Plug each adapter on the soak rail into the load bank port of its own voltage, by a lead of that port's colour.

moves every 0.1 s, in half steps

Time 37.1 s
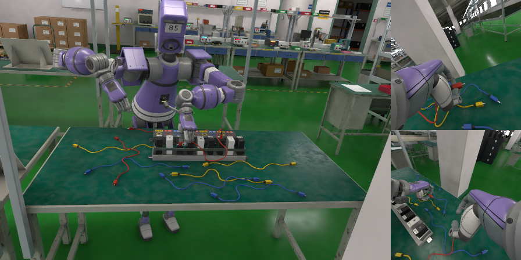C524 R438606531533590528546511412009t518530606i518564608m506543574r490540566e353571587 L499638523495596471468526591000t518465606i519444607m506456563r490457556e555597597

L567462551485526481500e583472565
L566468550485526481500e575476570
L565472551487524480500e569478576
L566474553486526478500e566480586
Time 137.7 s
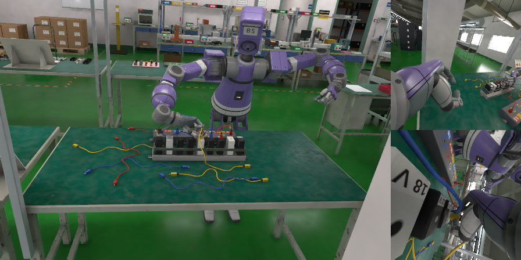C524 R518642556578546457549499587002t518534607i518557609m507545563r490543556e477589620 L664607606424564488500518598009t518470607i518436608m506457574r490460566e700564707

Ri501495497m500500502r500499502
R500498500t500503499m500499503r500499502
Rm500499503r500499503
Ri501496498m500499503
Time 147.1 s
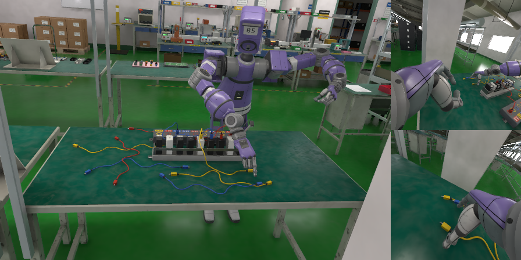C524 R572664529524597505523500403064t515493625i515601625m507543574r490540566e510586602 L664607606424564488500518598009t518470607i518436608m506457574r490460566e700563707

R489500524
R494502516
hold
hold
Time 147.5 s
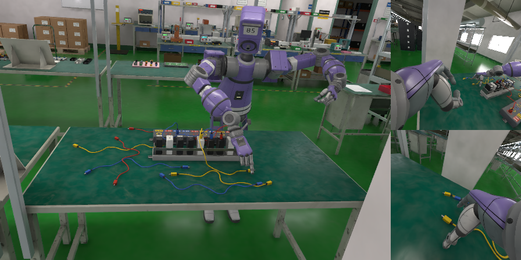C524 R570664533524597506523500403064t515493625i515601625m507543574r490540566e506584603 L664607606424564488500518598009t518470607i518436608m506457574r490460566e700563707

Rt500502500i500499500
Rt500507500i500493500
R500500500t500510499i500489499
Rt500510496i500489495
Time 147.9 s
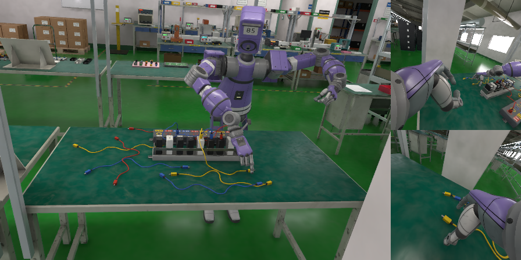C524 R570664533524597506523500403054t515500625i515593625m507543574r490540566e506584603 L664607606424564488500518598009t518470607i518436608m506457574r490460566e700563707

Rt500510490i500489488
Rt501512483i501489483
Rt501510486i501490487
Rt501511491i502490494
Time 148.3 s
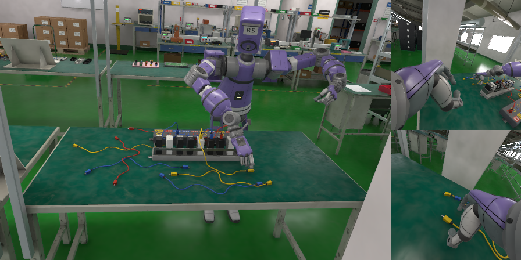C524 R570664533524597506523500403031t516515609i516577609m507543574r490540566e506584603 L664607606424564488500518598009t518470607i518436608m506457574r490460566e700563707

Rt500511497i501490499
Rt501511499i501495500
Ri501495500
Rt499497499i500498499
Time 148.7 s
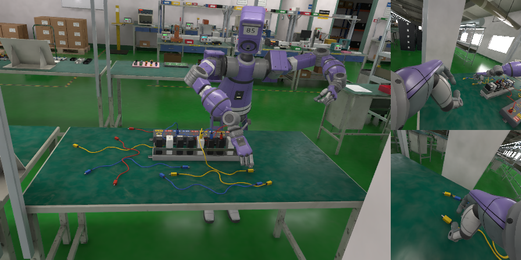C524 R570664533524597506523500403014t517527606i517569608m507543574r490540566e506584603 L664607606424564488500518598009t518470607i518436608m506457574r490460566e700563707

Rt500501498i501492497m500500498r500500498
Rt500499500i500498500m499500500r500499500
Rt501502501r500500501
Rt500501501i500500501m500500501r500500501
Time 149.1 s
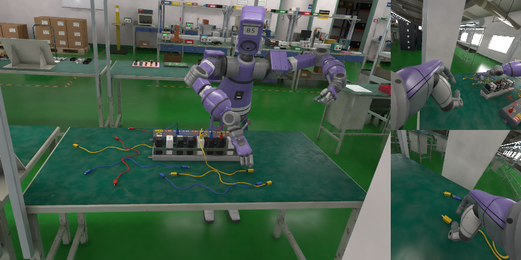C524 R570664533524597506523500403013t517526606i518564607m506543574r490540566e506584603 L664607606424564488500518598009t518470607i518436608m506457574r490460566e700563707

Rt501507498i501493498m500500498r500501498
Rt500501500i500499500m500501500r500500499
Ri499503501m500500501r500500501
Rt500498501
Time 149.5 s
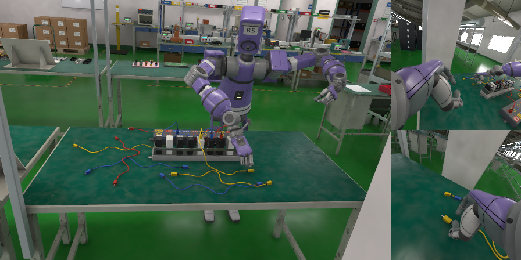C524 R570664533524597506523500403009t517529606i518563607m506544574r490540565e506584603 L664607606424564488500518598009t518470607i518436608m506457574r490460566e700563707

Rm500500501r500500501
R500498500
R500484500
R500464500e496476501
